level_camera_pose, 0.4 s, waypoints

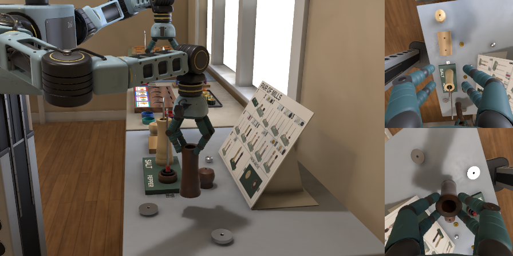R -2 360 962, 0 100 0, -95 0 32, 31, tips 19 -23 130, 19 24 130, -19 23 130, -19 -23 130. L -97 217 1403, 0 100 -1, 100 0 3, 50, tips 19 33 131, 19 -33 131, -19 -33 131, -19 33 131. Base. Camera 542, 0 31 95, 100 -1 0
R500590491500600500405500532031t500500500i500500500m500500500r500500500 L476554601500600499600500503050t500500500i500500500m500500500r500500500 B500500500

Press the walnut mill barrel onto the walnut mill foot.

R499590491500600500405500532015t500514495i500476491m500477491r500524491 L475550612500600500600500503050t500501501
